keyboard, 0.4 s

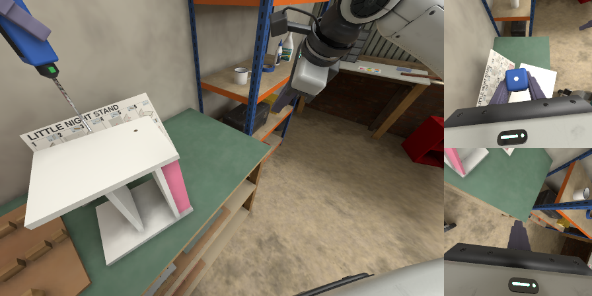R 147 217 387, -10 88 47, 34 -42 84, 0. L -322 42 335, 27 82 50, 88 0 -48, 42. Base. Head -15 43. Camera 584, 0 69 73, 100 0 0

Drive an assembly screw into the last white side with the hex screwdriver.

R> r1 L> a1 x10 B -1 0 -8.9
